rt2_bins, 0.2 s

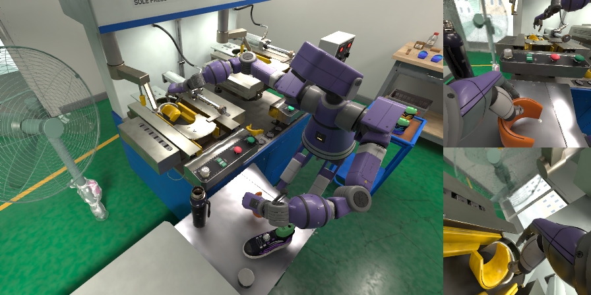R 383 -764 175, -2 -44 -90, 69 -66 30, 24, tips 15 20 125, 15 74 125, 6 44 74, -10 40 66. L 506 -33 61, -54 -21 -82, -35 94 -1, 4, tips 15 -36 123, 20 -56 125, 3 -55 125, -12 -50 121. Camera 1021 241 887, -53 -50 -68, -71 71 3

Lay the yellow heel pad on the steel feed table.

0 127 123 125 132 115 103 191 128 128 128 128 128 128 128 128 128 128 128 128 126 130 125 128 128 106 255 128 128 128 128 128 128 128 128 128 128 128 128
